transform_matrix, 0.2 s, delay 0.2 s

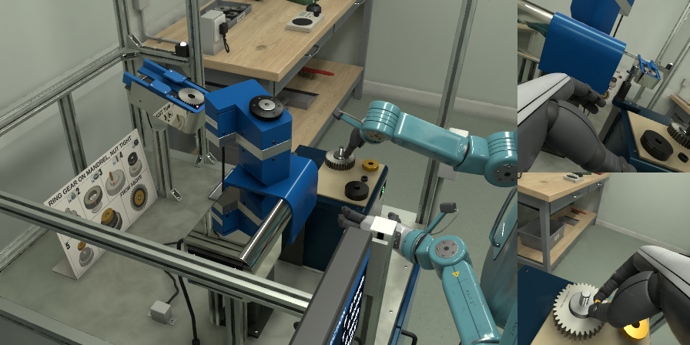R 549 -181 276, 43 5 -90, 12 -99 1, 0, tips 15 37 124, 16 55 125, 6 45 63. L 395 14 277, 59 -71 -37, -79 -60 -11, 87, tips 15 4 125, 21 -98 125, 4 -98 125. Base. Camera 46 883 1030, 48 -66 -58, -81 -59 0
right matrix: 0.895 0.120 0.429 0.549 0.112 -0.993 0.045 -0.181 0.432 0.008 -0.902 0.276; gripper: 0.000; thumb: 0.015 0.037 0.124; index: 0.016 0.055 0.125; middle: 0.006 0.045 0.063
left matrix: 0.145 -0.793 0.592 0.395 -0.363 -0.599 -0.713 0.014 0.920 -0.112 -0.374 0.277; gripper: 0.087; thumb: 0.015 0.004 0.125; index: 0.021 -0.098 0.125; middle: 0.004 -0.098 0.125
base: 0.000 0.000 0.000

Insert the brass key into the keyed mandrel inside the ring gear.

right matrix: 0.895 0.120 0.429 0.549 0.112 -0.993 0.045 -0.181 0.431 0.008 -0.902 0.276; gripper: 0.004; thumb: 0.015 0.032 0.124; index: 0.015 0.061 0.126
left matrix: 0.145 -0.793 0.592 0.395 -0.363 -0.599 -0.713 0.014 0.921 -0.112 -0.374 0.277; index: 0.021 -0.098 0.126
